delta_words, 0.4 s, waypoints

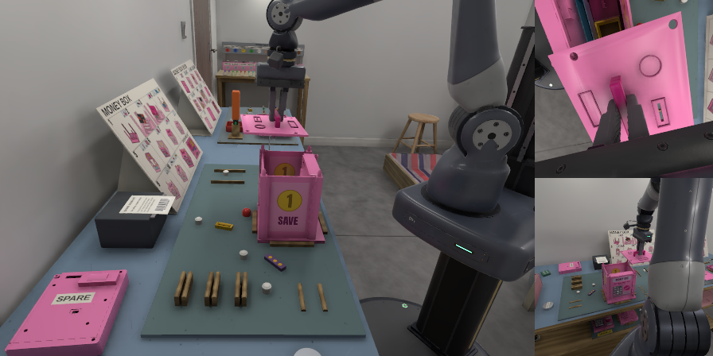R 29 205 777, -4 100 -1, -99 -4 -12, 11. Base. Camera 443, 2 44 90, 100 -4 0

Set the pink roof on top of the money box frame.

R right 37 up 9 near 105 cw 4 tipright 2 close 11 B500500500
